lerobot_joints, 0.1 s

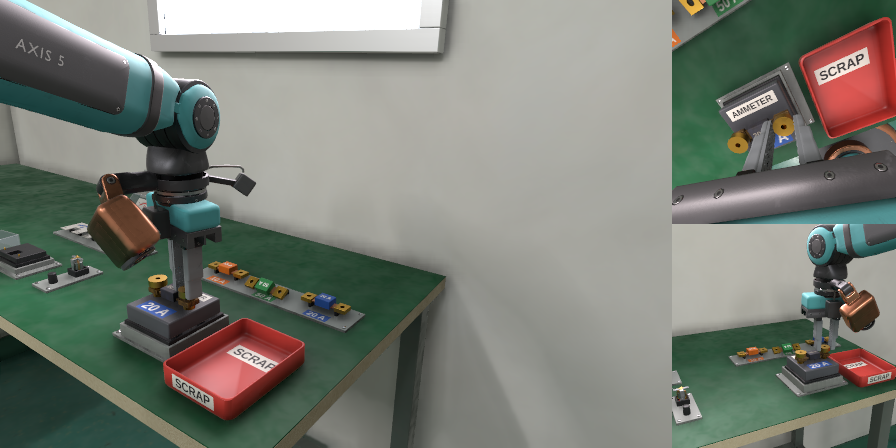R joints 5 0 107 0 72 -156, 644 -55 87, 0 0 -100, -50 -87 0, 24. Camera 163 -385 359, 92 24 -31, 27 -96 4
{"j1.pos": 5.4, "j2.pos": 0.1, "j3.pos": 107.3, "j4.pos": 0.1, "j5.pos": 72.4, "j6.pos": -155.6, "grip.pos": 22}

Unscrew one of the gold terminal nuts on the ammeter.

{"j1.pos": 5.4, "j2.pos": 0.1, "j3.pos": 107.4, "j4.pos": 0.1, "j5.pos": 72.2, "j6.pos": -157.5, "grip.pos": 0}
